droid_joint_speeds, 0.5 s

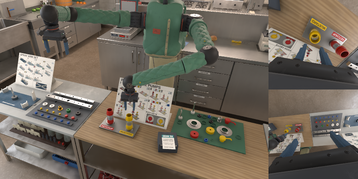R joints 107 56 -93 79 97 -103 23, 863 -516 584, 0 0 -100, 0 -100 0, 110. L joints 88 14 -108 88 88 -71 82, 774 -117 175, 0 0 -100, 12 -99 0, 44. Torso joints 775. Base. Camera 1820 172 1044, -81 -20 -55, -24 97 0

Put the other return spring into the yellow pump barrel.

[0.00, 0.00, 0.00, 0.00, 0.00, 0.00, 0.00, 0.00, 0.02, 0.38, -0.08, 0.24, -0.06, 0.07, 0.07, 0.60, -0.001, 0.000, 0.000, 0.000]
